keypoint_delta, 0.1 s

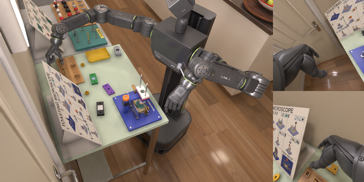R -391 895 923, 37 78 -50, -80 -1 -60, 34, tips 13 8 105, 12 71 106, 5 37 62, -8 33 56, -18 33 50. L 197 754 561, 0 100 0, 72 0 69, 33, tips 13 -8 105, 12 -70 105, 5 -37 62, -9 -34 56, -18 -33 50. Base. Camera 1046, 5 76 64, 100 -6 0

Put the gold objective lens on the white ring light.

R469553520479502482478503501t500501500i500499500r500501500l500501499 L500500500497500497504500503t500500500i500500500m500500500r500500500l501500499 B500500500
